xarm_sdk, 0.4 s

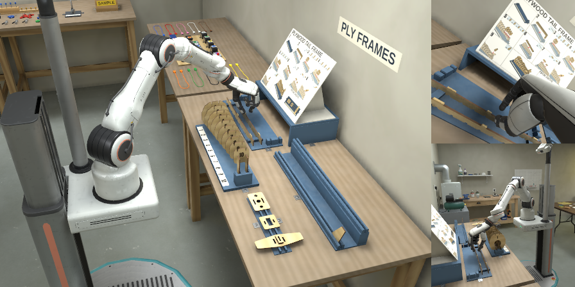R 681 459 73, 11 -2 -99, 99 -6 11, 4, tips 22 48 176, 22 84 178, 9 62 106, -14 58 94, -30 56 85. Base. Camera 102 -1164 1051, 21 80 -56, 97 -26 0
arm.set_servo_cartesian([681.4, 458.6, 72.8, 173.7, 0.8, 86.5])
arm.set_gripper_position(22)
arm.move_thumb(21.8, 48.3, 176.4)
arm.move_index(22.2, 84.3, 177.8)
arm.move_middle(9.1, 62.0, 105.7)
arm.move_ring(-13.9, 57.5, 94.0)
arm.move_little(-30.0, 55.6, 84.6)
base.move(0.0, 0.0, 0.0)

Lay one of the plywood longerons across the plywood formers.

arm.set_servo_cartesian([682.2, 462.3, 37.5, 173.4, 0.3, 85.6])
arm.set_gripper_position(21)
arm.move_thumb(21.8, 48.4, 176.4)
arm.move_index(22.9, 84.2, 177.7)
arm.move_middle(9.1, 62.0, 105.8)
arm.move_little(-30.3, 55.6, 84.1)
